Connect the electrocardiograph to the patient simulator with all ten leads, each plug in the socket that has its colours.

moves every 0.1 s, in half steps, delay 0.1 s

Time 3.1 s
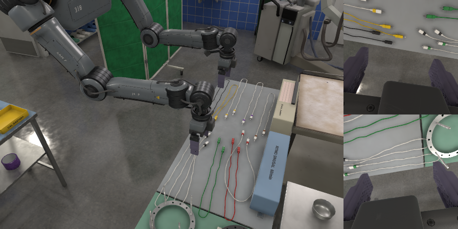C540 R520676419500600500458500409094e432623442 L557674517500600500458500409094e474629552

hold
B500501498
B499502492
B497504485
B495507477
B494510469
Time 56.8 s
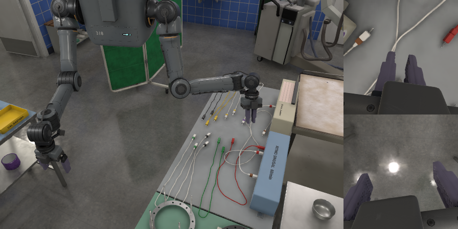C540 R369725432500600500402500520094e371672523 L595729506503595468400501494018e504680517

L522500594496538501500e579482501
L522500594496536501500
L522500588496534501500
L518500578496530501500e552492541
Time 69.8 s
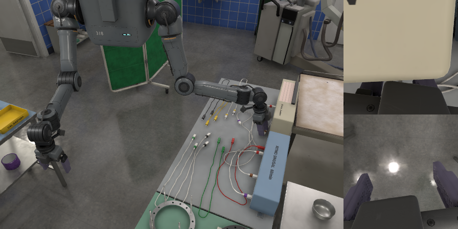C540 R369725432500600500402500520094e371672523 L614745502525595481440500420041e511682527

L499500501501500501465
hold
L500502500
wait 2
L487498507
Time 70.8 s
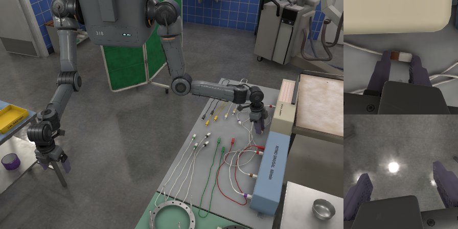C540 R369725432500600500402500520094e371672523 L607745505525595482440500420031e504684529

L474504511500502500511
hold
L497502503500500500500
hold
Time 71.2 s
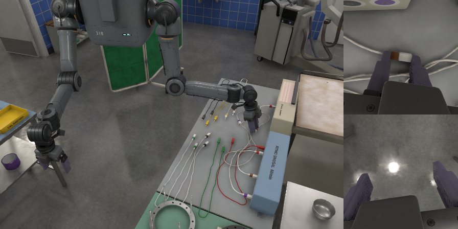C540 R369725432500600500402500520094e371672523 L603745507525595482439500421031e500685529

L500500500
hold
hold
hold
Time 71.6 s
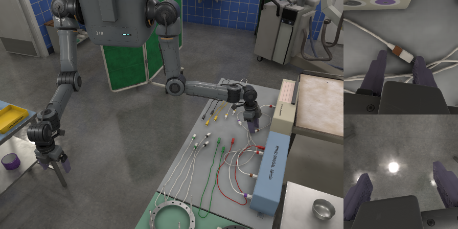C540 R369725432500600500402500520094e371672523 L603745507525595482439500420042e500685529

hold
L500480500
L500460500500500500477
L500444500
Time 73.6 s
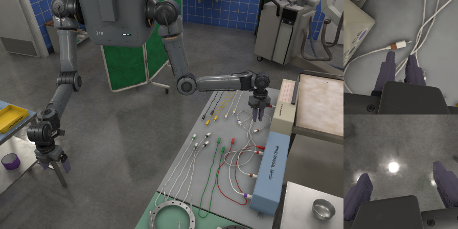C540 R369725432500600500402500520094e371672523 L603729507500598479400500501019e514681526

L500500500504534501500
L503500500506536500500
L503500500504536499500
L500500500503536500500
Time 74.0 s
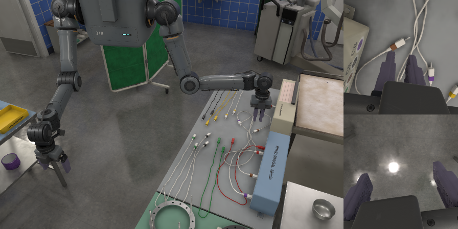C540 R369725432500600500402500520094e371672523 L604729507495598483404500528019e518680526

L500500500503534500500
L501500501503534497500
L501500501503534497500
L500500500503528500500
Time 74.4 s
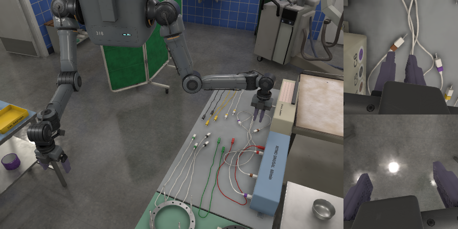C540 R369725432500600500402500520094e371672523 L604729507492599487415500552019e520680527

L500500500501522499500
L500500500501512499500
L500500500
hold
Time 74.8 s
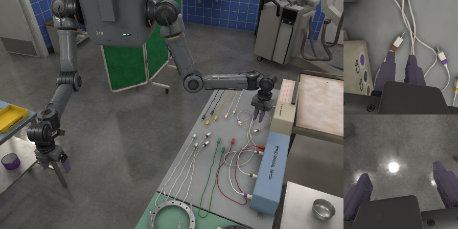C540 R369725432500600500402500520094e371672523 L604729507492599490420500561019e521679527

hold
L503506500499508499512
L507514501497518497500
L510520504496524496500
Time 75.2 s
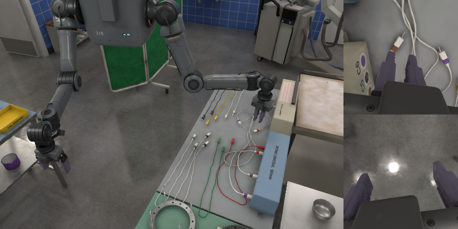C540 R369725432500600500402500520094e371672523 L605731507492599489424501566019e522679528

L510526504493528496500
L506534500494522497500
L503540497497514497500
L499542496
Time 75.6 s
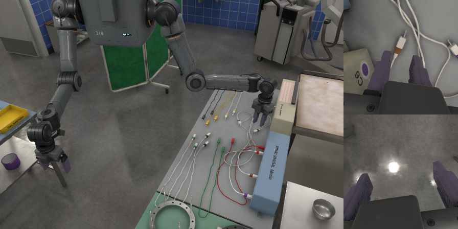C540 R369725432500600500402500520094e371672523 L606738507492599487436505577031e524679530

L499540496500502500500
L499534496
L499526496
L497516497
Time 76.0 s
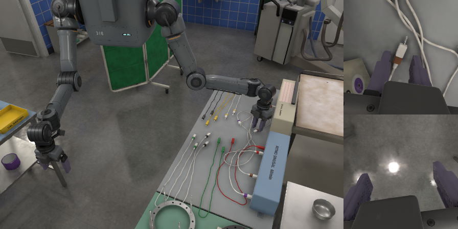C540 R369725432500600500402500520094e371672523 L606745506492599487437505577031e525679533

hold
hold
L501500501500500500469
L500500500
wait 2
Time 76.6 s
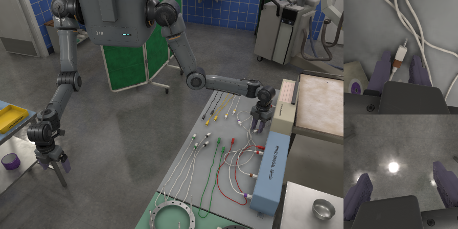C540 R369725432500600500402500520094e371672523 L606746506492599487437505577031e525679534

hold
hold
hold
hold
L500482500501494501500
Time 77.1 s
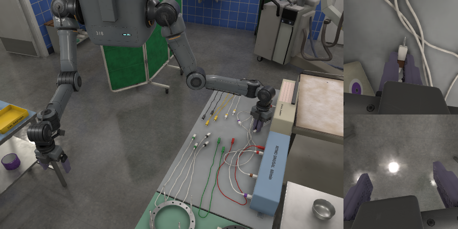C540 R369725432500600500402500520094e371672523 L606746506492599487437505577011e525679533

L501464501501486501500
L501450501503476503500
L500446503504470504500
L503454506504466504500
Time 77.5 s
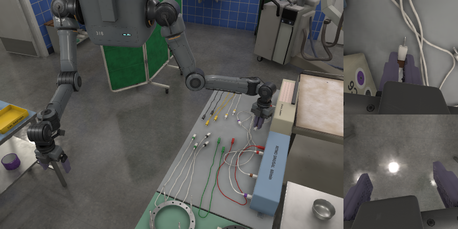C540 R369725432500600500402500520094e371672523 L606738507492599487427503568011e523679530

L504470510503464503500
L506482511501464501500
L506488511501464501500
L506494511501464501500
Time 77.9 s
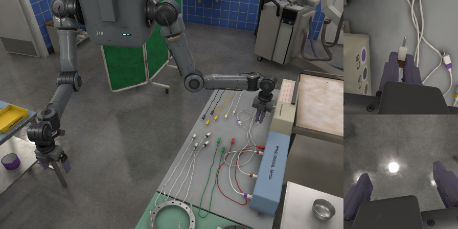C540 R369725432500600500402500520094e371672523 L607731509494599487411501546011e522679529

L507498513500464500500
L506500514500464500500
L506500514500464500500
L507500513500464500500
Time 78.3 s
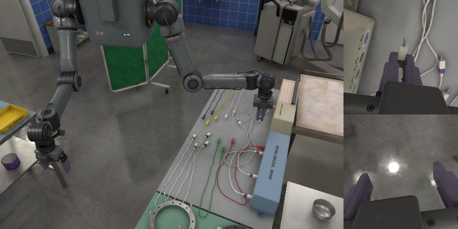C540 R369725432500600500402500520094e371672523 L608731511497599486402500520011e520680530

L507500513500464500500
L507500513500462500500
L506500514500462500500
L506500514500464500500
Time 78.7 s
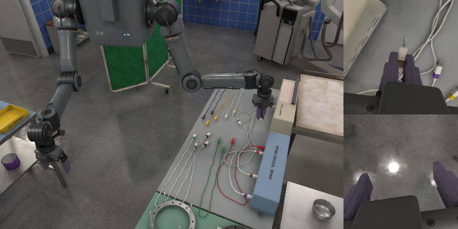C540 R369725432500600500402500520094e371672523 L610731514501599486400500491011e519681532

L506500514500464500500
L507500513500464500500
L506500511500464500500
L506500511500464500500
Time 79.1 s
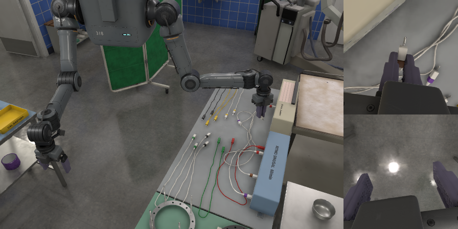C540 R369725432500600500402500520094e371672523 L611731517505599486407500464011e518682534

L506500514500464500500
L507500516500464500500
L507500513500464500500
L506500511500464500500
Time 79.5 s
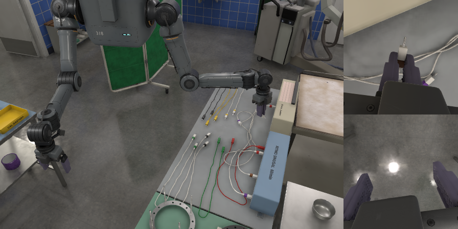C540 R369725432500600500402500520094e371672523 L612731520509599488420500440011e517682536

L506500511501464501500
L507502513501464501500
L510506513500464500500
L514514509500464500500
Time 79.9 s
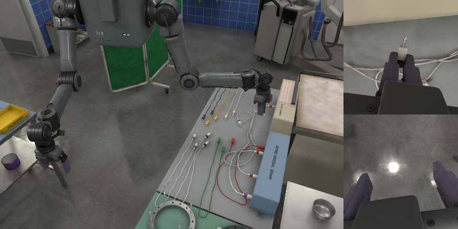C540 R369725432500600500402500520094e371672523 L614731523511599492440500420011e518682538

L520522506500466500500
L523526500500478500500
L518526496
L510516496
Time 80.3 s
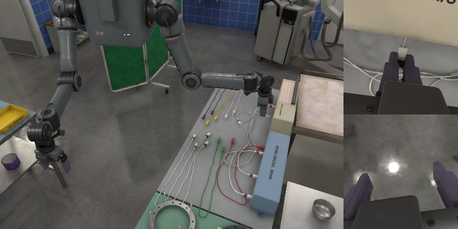C540 R369725432500600500402500520094e371672523 L618736524512599494458500409011e522681537

L503506497499500499500
hold
L499500501500500500500
hold
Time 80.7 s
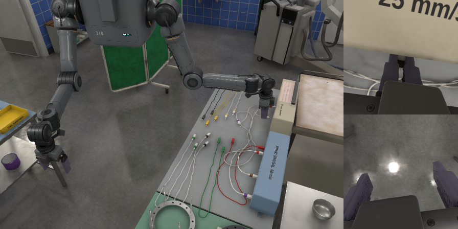C540 R369725432500600500402500520094e371672523 L619738523513599493458499409011e522681537

L500500500
L504500496
L511500494501500499500
L514498494
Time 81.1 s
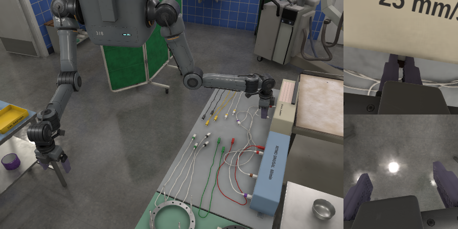C540 R369725432500600500402500520094e371672523 L619738523513599494458500409011e523680537

L514498494
L516498493
L517496492500500497500
L517496492499498496500
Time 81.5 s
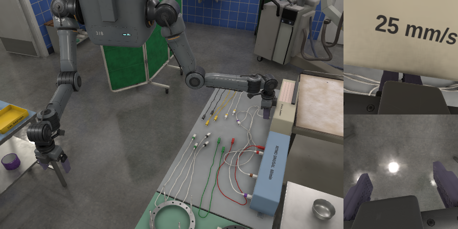C540 R369725432500600500402500520094e371672523 L622738522513599494458500409011e526679536

L520496492497500494500
L524494490497500494500
L526492489
L521492490
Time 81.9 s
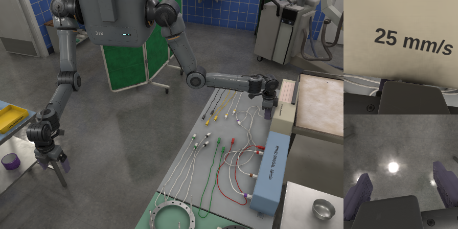C540 R368725433500600500402500520094e371672523 L623738521513599494458500409011e527678536

hold
L509496497499500496500
L497500503501500499500
L494500503
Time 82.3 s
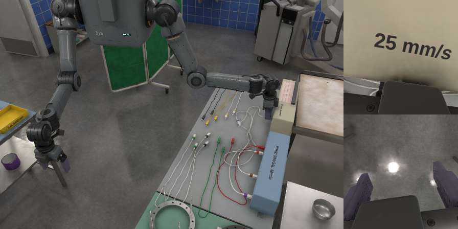C540 R369725432500600500402500520094e371672523 L623738521513599494458500409011e527679536

hold
hold
L496500501499500501510
L496500501500500503507
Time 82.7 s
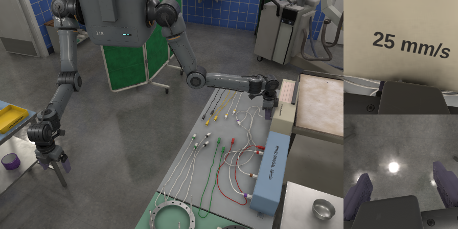C540 R369725432500600500402500520094e371672523 L623738521514599494458501409011e526679536

hold
L497500503
L497490503
L493474504
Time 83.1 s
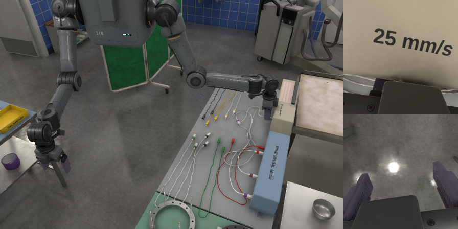C540 R369725432500600500402500520094e371672523 L622737522512599495458500409019e526679536

L484464504500506500500
L472462505500516500500
L463472505500524500500
L462486504500530500500
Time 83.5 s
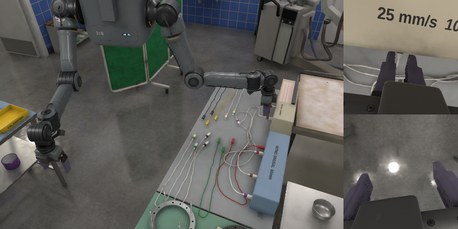C540 R369725432500600500402500520094e371672523 L618730523513599493451501413018e521681538

L459496501500534500500
L459500501500534500500
L459502501499534501500
L462500501499534501500
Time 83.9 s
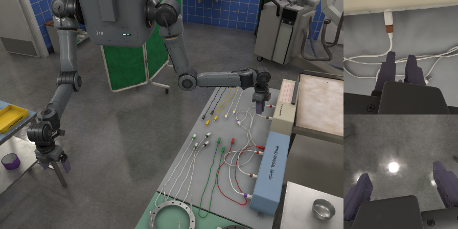C540 R369725432500600500402500520094e371672523 L610729523511599491433501426018e515683538

L462500501501534501500
L460502500501534501500
L459502501500534500500
L460500502500534500500
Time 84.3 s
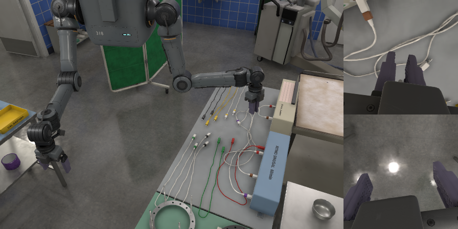C540 R369725432500600500402500520094e371672523 L600729523507599488414500448018e506685536

L460500502500534500500e470504498
L462500501500534500500e470504498
L459500501500534500500e470502493
L460500500501532501500e470500490
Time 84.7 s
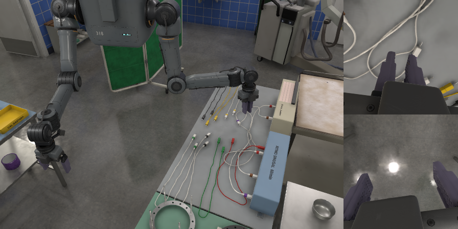C540 R369725432500600500402500520094e371672523 L592729524504599487404500472018e498686534

L466500500501528501500e477500491
L476500501500522500500e482500493
L486500503500514500500e490500496
Le496498499
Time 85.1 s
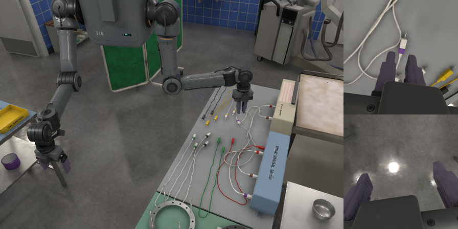C540 R369725432500600500402500520094e371672523 L585729524502599487400500490018e495686533

hold
hold
hold
L500520500
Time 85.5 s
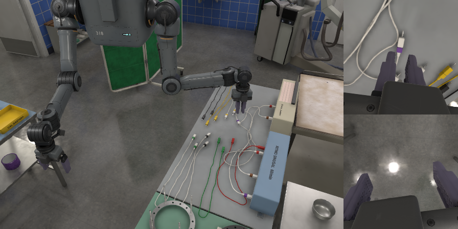C540 R369725432500600500402500520094e371672523 L585729524501599487400500493018e494685533

L500540500
L499558501499500501500
L501568501
L501556499499498499500
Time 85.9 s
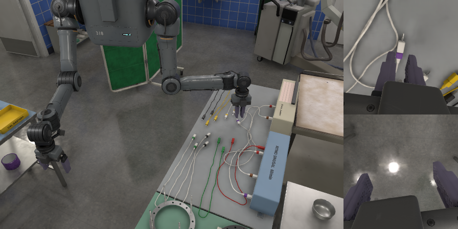C540 R369725432500600500402500520094e371672523 L585741524500599486400499493018e494686534

L500538497
L499520499
hold
hold
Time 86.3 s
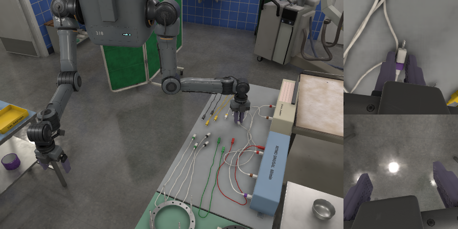C540 R369725432500600500402500520094e371672523 L585746524501599486400500492018e494686534

L500498500500500500482
L500500500
hold
hold
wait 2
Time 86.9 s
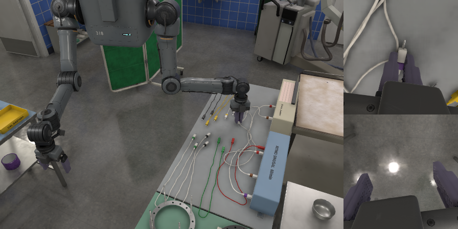C540 R369725432500600500402500520094e371672523 L585746524501599486400500492011e494686534

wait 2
L500482500500498500500
L501462499500492500500
L504446496500484500500
L510442493500476500500
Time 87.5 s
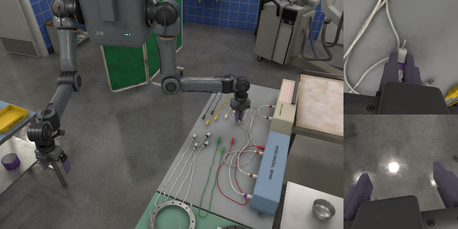C540 R369725432500600500402500520094e371672523 L585740524502599486401500487011e493686534

L518454490500470500500
L524470485500468500500
L527484482500466500500
L527492482499466501500
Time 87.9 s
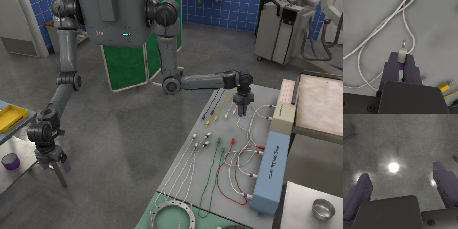C540 R369725432500600500402500520094e371672523 L589731521505599487406500465011e497686535

L528498483499466501500
L531500480500464500500
L530500479501464499500
L528498480500466500500
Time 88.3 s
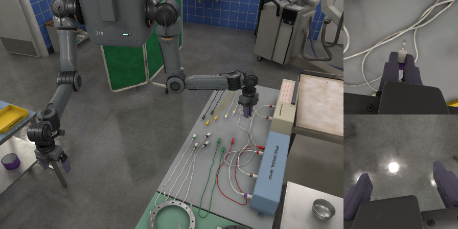C540 R369725432500600500402500520094e371672523 L596731517508599488419500441011e503685537

L528500480500466500500
L531500480500466500500
L531502480500466500500
L531504480500466500500
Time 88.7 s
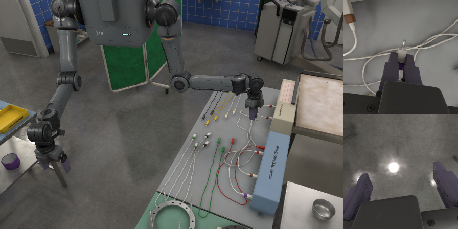C540 R369725432500600500402500520094e371672523 L602731512510599491437500422011e510684538

L534514478500468500500
L538524476500472500500
L531526480500484500500
L523524489499494499500
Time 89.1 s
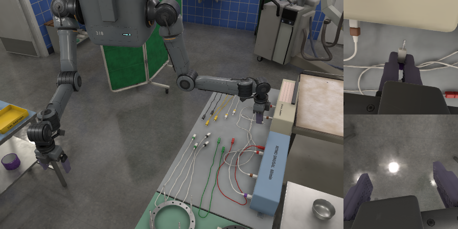C540 R369725432500600500402500520094e371672523 L610735508512599494456500410011e518682535

L510516496
hold
hold
hold
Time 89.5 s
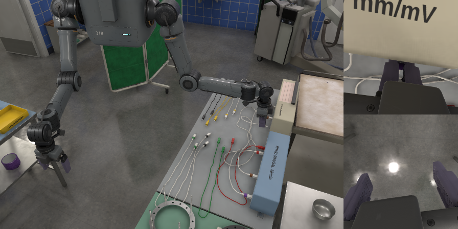C540 R369725432500600500402500520094e371672523 L612738507513599493457499410011e518682534

L506498497
L511498494501498499500
L516498493
L514500494
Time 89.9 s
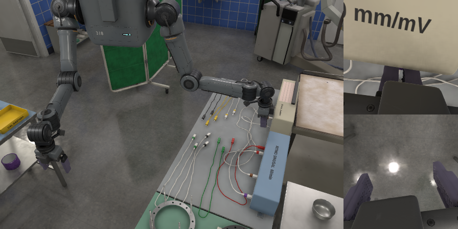C540 R369725432500600500402500520094e371672523 L614737506513599494458500409011e520681533

L516498493500502497500
L517496492499500496500
L520496492
L521494490499500496500
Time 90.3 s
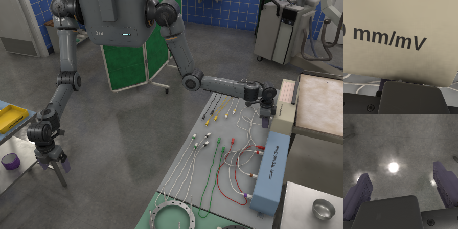C540 R369725433500600500402500520094e371672523 L615737505513599494458500409011e522680532

L524494490
L527492487496500493500
L527492487496500493500
L521492490
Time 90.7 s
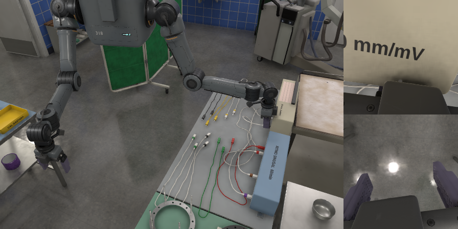C540 R368725433500600500402500520094e371672523 L616738504513599494458500409011e524679532

L510496496499500496500
L499498501501500499500
L496500501
L496500501
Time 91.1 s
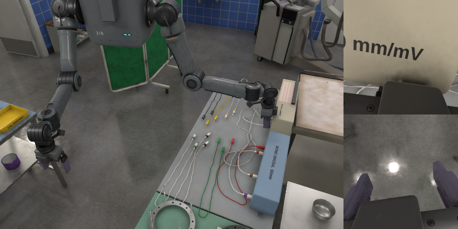C540 R369725432500600500402500520094e371672523 L616737504513599494458500409011e523680532

hold
hold
L496500501499500501510
L496500501499500501507
L496500501501500501500
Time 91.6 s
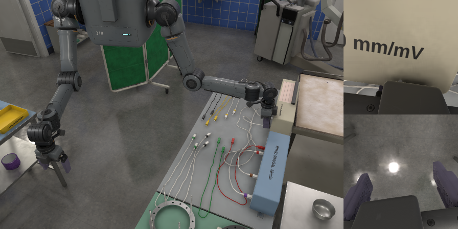C540 R369725432500600500402500520094e371672523 L616738504514599494458500409011e522680532

hold
hold
hold
hold
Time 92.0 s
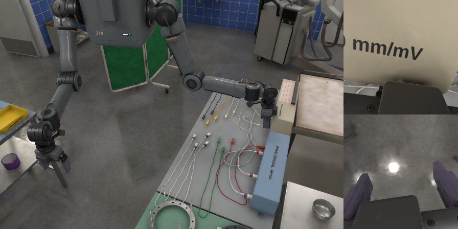C540 R369725432500600500402500520094e371672523 L616738504513599494458500409012e523680532

hold
L499490501
L493472504
L483462503499494499500
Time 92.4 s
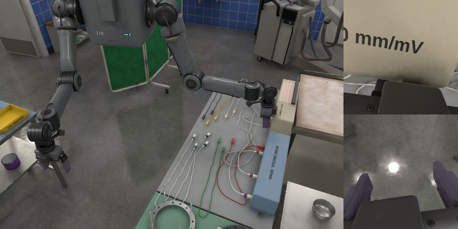C540 R369725432500600500402500520094e371672523 L615735505513599494458500409018e522680533

L473464498497482500500
L466474491497474500500
L465486487497468500500
L463496486496466499500
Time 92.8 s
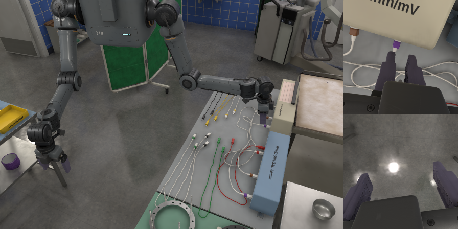C540 R369725432500600500402500520094e371672523 L610729504515599495472499404018e518682536

L463500486496466499500
L466502486496464499500
L466502486497464497500
L466500486497466497500
